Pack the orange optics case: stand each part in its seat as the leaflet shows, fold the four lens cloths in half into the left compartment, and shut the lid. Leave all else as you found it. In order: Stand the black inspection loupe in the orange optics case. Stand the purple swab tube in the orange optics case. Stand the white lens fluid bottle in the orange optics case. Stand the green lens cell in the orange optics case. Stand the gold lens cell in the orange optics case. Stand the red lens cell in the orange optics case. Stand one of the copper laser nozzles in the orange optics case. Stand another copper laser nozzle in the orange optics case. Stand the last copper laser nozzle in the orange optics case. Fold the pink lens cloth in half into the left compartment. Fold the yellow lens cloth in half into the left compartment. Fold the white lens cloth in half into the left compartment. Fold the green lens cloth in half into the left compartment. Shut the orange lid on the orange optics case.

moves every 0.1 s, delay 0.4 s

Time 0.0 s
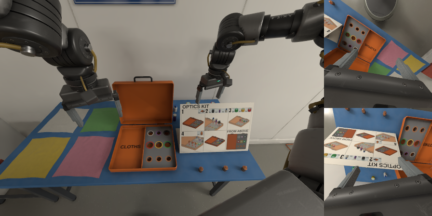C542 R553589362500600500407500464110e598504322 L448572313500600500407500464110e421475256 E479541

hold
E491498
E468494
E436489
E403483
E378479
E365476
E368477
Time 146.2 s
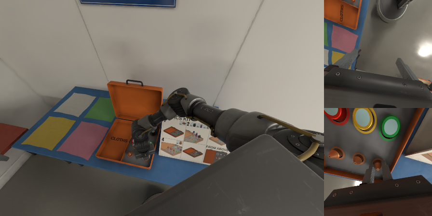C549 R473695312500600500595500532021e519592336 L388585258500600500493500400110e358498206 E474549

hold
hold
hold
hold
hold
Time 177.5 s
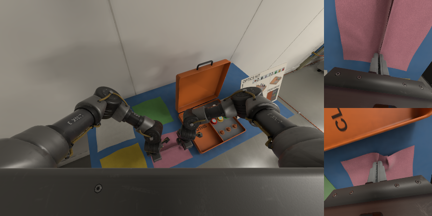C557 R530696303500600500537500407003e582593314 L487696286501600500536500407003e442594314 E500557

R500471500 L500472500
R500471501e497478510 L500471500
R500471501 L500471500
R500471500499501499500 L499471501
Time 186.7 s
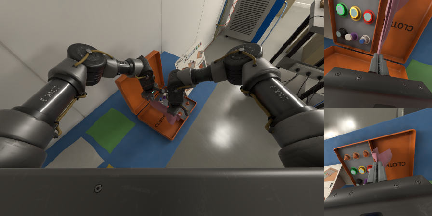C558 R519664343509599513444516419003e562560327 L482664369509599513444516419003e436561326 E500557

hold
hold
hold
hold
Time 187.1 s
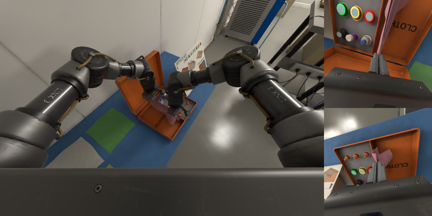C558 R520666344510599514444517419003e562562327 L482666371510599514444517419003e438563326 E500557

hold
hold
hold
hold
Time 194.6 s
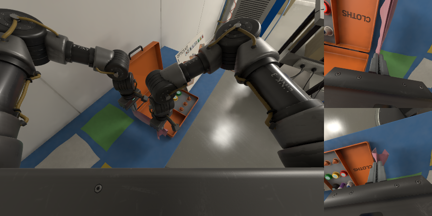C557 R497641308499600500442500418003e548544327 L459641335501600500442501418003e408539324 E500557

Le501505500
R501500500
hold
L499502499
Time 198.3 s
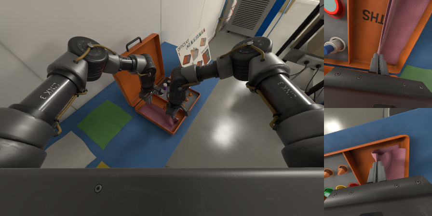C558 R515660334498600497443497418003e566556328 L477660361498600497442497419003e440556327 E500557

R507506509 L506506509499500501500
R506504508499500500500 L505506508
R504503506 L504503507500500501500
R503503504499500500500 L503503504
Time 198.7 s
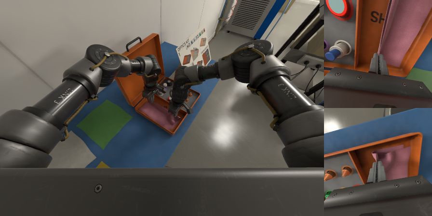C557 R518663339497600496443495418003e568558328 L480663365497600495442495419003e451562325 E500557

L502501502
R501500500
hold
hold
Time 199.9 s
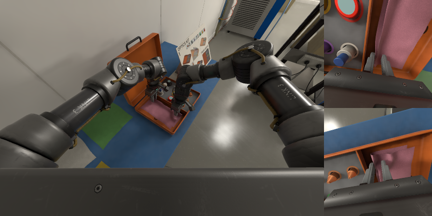C558 R521665343497600494443493418021e569558327 L483665369496600495442493419020e462568320 E500557

R499478499502500499500 L499477500502499499500
R499473497503500498500 L499472498503499498500
R498470491503499498500 L498470490503499498500
R497473483503498498500 L496472480503498498500
R496483475502497499500e500484501 L493482469501497498500
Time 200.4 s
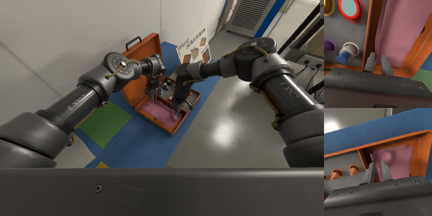C558 R521661343497600495443495418021e569556328 L483661369497600496442494418020e459565322 E500557

R496493468501496499514 L492493462500496499514
R495499465500495499500 L492499459500496500500
R495501465499495500500 L491501458499495500500
R495501465499495500500 L491501458499495500500
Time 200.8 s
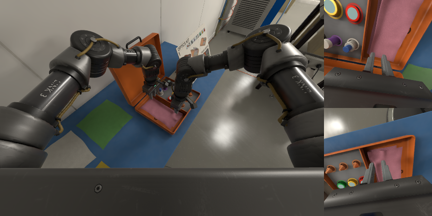C558 R520650338500600500444500417021e571548328 L482650364499600500444500417020e445552327 E500557

R495501464500495500500 L491501457499495500500
R495501465500495500500 L491501457499496500500
R495500465500495500500e486501501 L491501458500496500500
R495500465499496500500 L492501459500495500500
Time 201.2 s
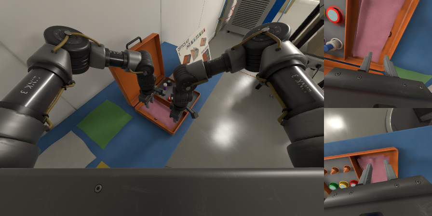C558 R518649323500600500450500413035e570547328 L478649346500600500450500413034e430549327 E500557

R495501466499496500500 L491501459499495500500
R495501466500495500500 L491501459499496500500
R494501465500495500500 L492501458499496500500
R494501467500496500500 L492500460499495500500
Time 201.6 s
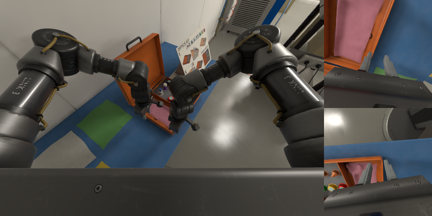C557 R516649308500600500457500410035e565549328 L475650328500600501456501410034e422550327 E500557

R495500470500496500500 L492500463500496500500
R496500474499496500500 L494501468500497501500
R497501479499497500500 L495501474499497501500
R498501484500498500500e482501497 L497500482
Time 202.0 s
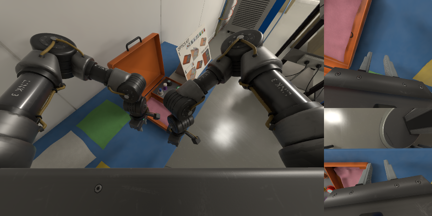C557 R514650294500600500463500407035e556551328 L471650311500600500462500407034e419553326 E500557

R499500490 L498500489500499500500
R499499495 L499500494
hold
R500500500 L500500500
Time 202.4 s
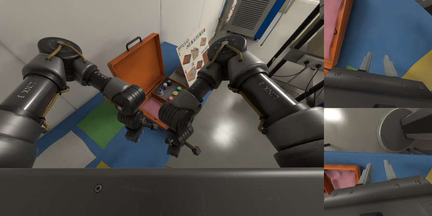C557 R512650283500600500467500406035e547554327 L468650298500600500467500406034e421556327 E500557

hold
hold
B500500504
B500500511
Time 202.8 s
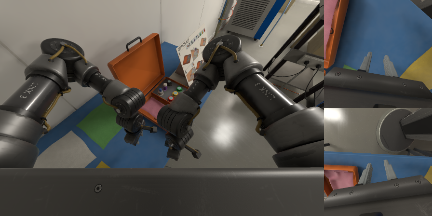C557 R512650281500600500468500405035e543554326 L468650296500600500468500405034e423557327 E500557

B500500520
B500500528
R499500500500499499500 B500500535
B500500541
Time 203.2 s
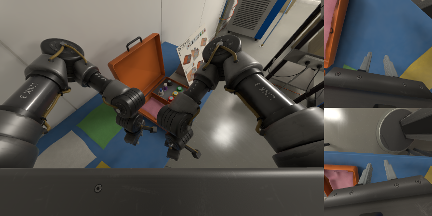C557 R512650281500600500468500405035e543554326 L468650296500600500468500405034e423557327 E500557

L499500499500499500500 B500500548
B500500555
B500500561
B500500566
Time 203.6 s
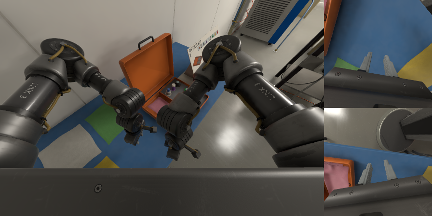C558 R512650281501600500468500405035e545554325 L468650296500600500468500405034e424557328 E500557

R499500500 B500500570
B500500574
B500500576
B500500579
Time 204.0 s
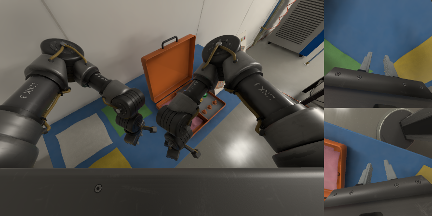C558 R512650281501600500469500405035e545554325 L468650296500600500468500405034e425557328 E500557

B500500580
B500500581
B500500582
B500500581
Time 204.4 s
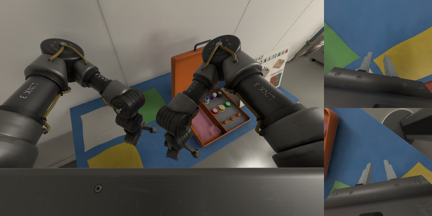C558 R512650281501600500469500405035e546554324 L468650296500600500468500405034e426557329 E500557

B500500578
B500500576
B500500575
B500500570
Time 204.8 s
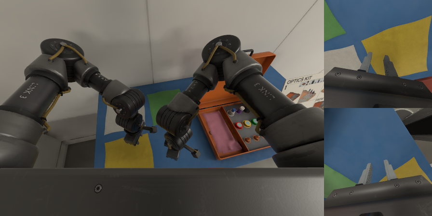C558 R512650281501600500469500405035e546554324 L468650296500600500468500405034e426557329 E500557

B500500564
B500500560
B500500555
B500500549
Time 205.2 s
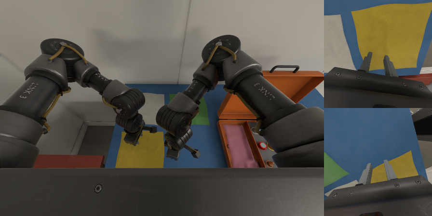C558 R512650281501600500469500405035e546554325 L468650296500600500468500405034e425557328 E500557

B500500541
B500500533
B500500527
B500500519
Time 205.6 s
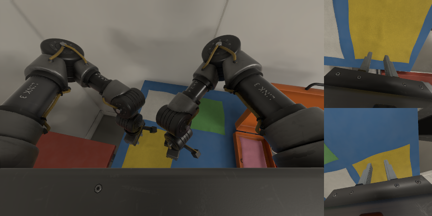C557 R512650281501600500469500405035e545554325 L468650296500600500468500405034e424557328 E500557

R501500499 L501500500 B500500511
hold
hold
R501507500 L501507499 B500500500
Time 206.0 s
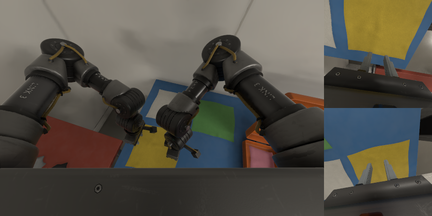C557 R512650281501600500469500405035e544554326 L468650296500600500468500405034e423557327 E500557

R502514500500499500500 L502514499500499500500
R503521500 L503521499
R503525501500499501500 L503524499500499500500
R503525501 L503524499
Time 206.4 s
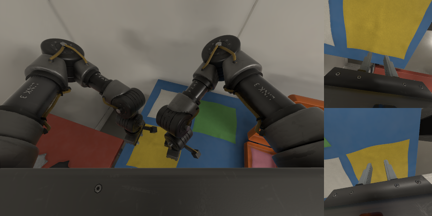C557 R512650281501600500469500405035e542554326 L468651296500600500468500405034e422557326 E500557

R502522500 L503522499500499499500
R501518500 L501519499
R500515500 L499516499
R500512500 L500511500
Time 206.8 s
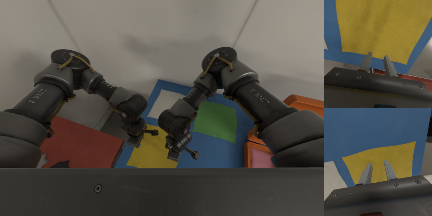C558 R513660281500600500470500405035e545562325 L469660295499600500470500405034e423564325 E500557

R500508500 L500507500
R501504499 L500504500
hold
R500500500
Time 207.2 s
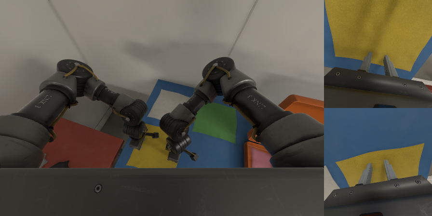C557 R514667282500600500470500405035e548570324 L470668295500600500470500404034e422572324 E500557

hold
hold
R500501500 L501501500
R500502500
R500502500 L500502500
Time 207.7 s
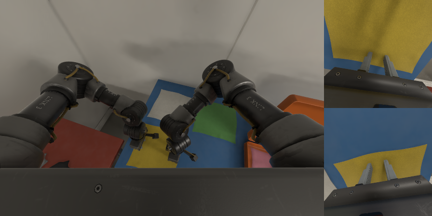C557 R514669282500600500470500405035e549572324 L470669295500600500470500404034e422574323 E500557

R500502500 L500502500
R500502500 L500502500
R500503500 L500503500
hold
R500502500 L500502500
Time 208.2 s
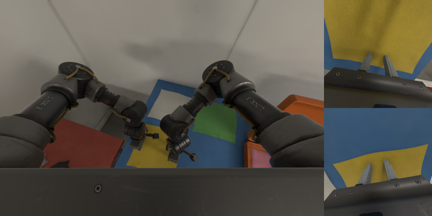C557 R514670282500600500470500405035e549573324 L470670295500600500470500404034e422574323 E500557

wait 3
R500502500500500500494 L500502500500500500495
hold
hold
L500501500
L500502500500500500497
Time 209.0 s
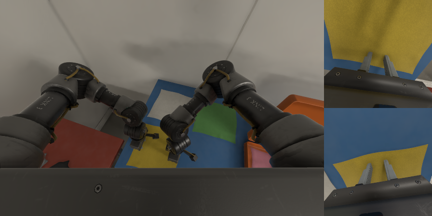C557 R514670282500600500470500405035e549573324 L470670296500600500470500404034e422574323 E500557

hold
R500502500500500500494 L500502500500500500496
hold
hold
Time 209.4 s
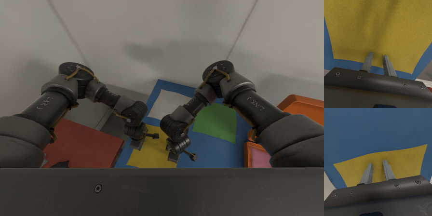C557 R514670282500600500470500405029e549573324 L470670295500600500470500405029e422574323 E500557

hold
R500502501500500500494 L500501500500500500493
hold
L499502500
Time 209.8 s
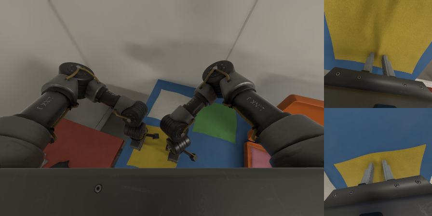C557 R514670282500600500470500405024e549573324 L470670295500600500470500405024e422574323 E500557

hold
R500503500500500500494 L500502500500500500494
hold
R500502500
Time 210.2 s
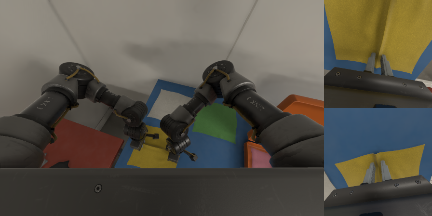C557 R514670282500600500470500405018e549573324 L470670295500600500470500405017e422574323 E500557

hold
R500502500500500500496 L500502501500500500496
hold
R500502500500500500497
hold
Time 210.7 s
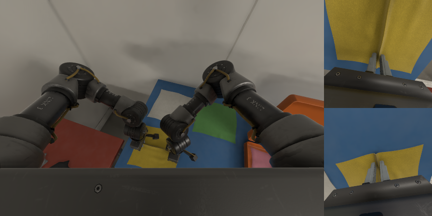C557 R514670282500600500470500405012e549573324 L470670295500600500470500405012e422574323 E500557

L499502500500500500495
hold
hold
hold
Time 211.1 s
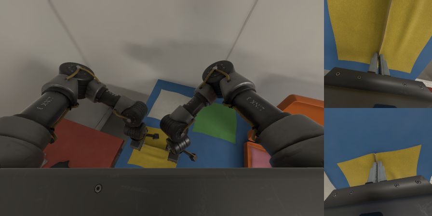C557 R514670282500600500470500405003e549573324 L470670295500600500470500405006e422574323 E500557

hold
R500503501
hold
R500502501
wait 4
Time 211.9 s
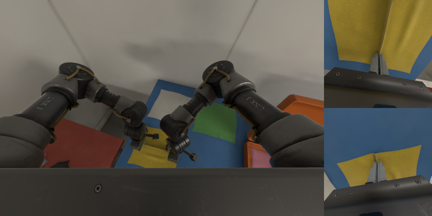C557 R513670282500600500470500405003e549573324 L470670295500600501470501405002e422574323 E500557

hold
hold
hold
hold
R500503500
hold
R500502501
hold
hold
hold
hold
hold
hold
hold
R500503501
hold
R500502501
hold
hold
hold
hold
hold
hold
R500503500
hold
R500502501
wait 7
R500503500
hold
R500502501
hold
hold
hold
hold
hold
hold
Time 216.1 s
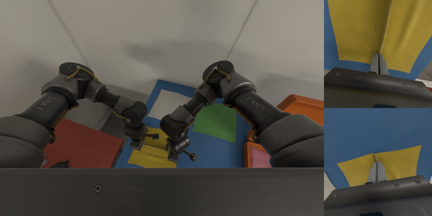C557 R513670282500600500470500405003e549573324 L470670295500600501470501405002e422574323 E500557

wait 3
R500501500 L499501500
L499500500
R500500501
L500500500
R500500500
hold
hold
R500493500 L500493500
R500485500 L500485500
R501477500 L500477500
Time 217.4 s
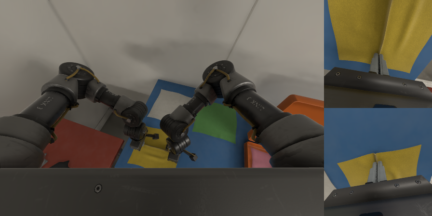C557 R513670282500600500470500405003e549573324 L470670295500600500470500405002e422574323 E500557

R500472499 L500471500
R500468500 L500468500
R500468500 L500468501e507464507
R498468502 L498469504e507456506
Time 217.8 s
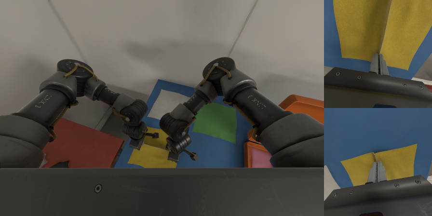C558 R513666282500600500470500405003e548570324 L470667295500600500470500405002e422572323 E500557

R495470506500501500500 L496470508499501501500
R490475511500504500500 L492474516499504500500
R485480515500505500500 L488480523499505500500
R482485519500506500500 L485486529500506500500
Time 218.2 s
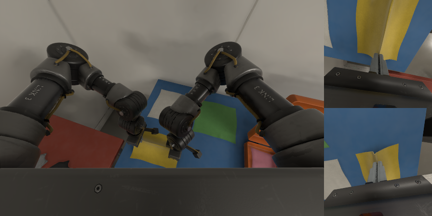C557 R513652282500600500470500405003e546559326 L470652296500600501470501405002e424560326 E500557

R481490521500507500500 L485490531500507500500
R481493522500507500500e497487499 L485492532500507500500
R481493522500507500500e497490499 L485493532501507500500
R480493521500507500500e496492499 L485493532501507500500
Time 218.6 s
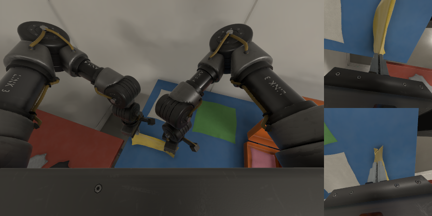C557 R509642287500600500465500406003e546548327 L466642303500600499465499406002e418546327 E500557

R480493521500507500500 L485493531500506500500
R481493521500506500500 L486493529500506500500
R484494518500505500500 L488494526501506500500
R488495512500504500500 L491495519501504501500
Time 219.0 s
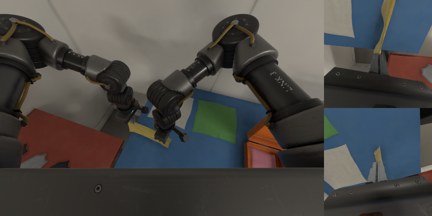C557 R500638296500600500455500411003e545542327 L459638317500600500455500411002e407541324 E500557

R492497508500503500500 L495497512500503501500
R497499504 L498499506
hold
hold
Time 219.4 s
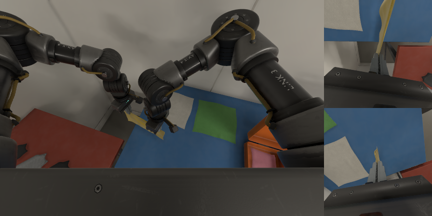C558 R493636304500600500448500415003e543540326 L454635328500600500448500415002e401538321 E500557

hold
hold
hold
hold
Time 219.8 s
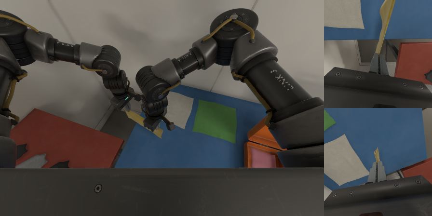C558 R491635306500600500447500415003e542539326 L453635331500600500446500416002e400537321 E500557

hold
hold
hold
hold
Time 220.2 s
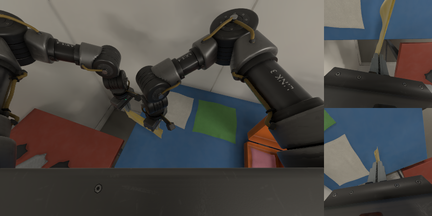C557 R491635306500600500447500416003e542539326 L453635331500600500446500416002e400537321 E500557

hold
hold
hold
B500500496
B500500489
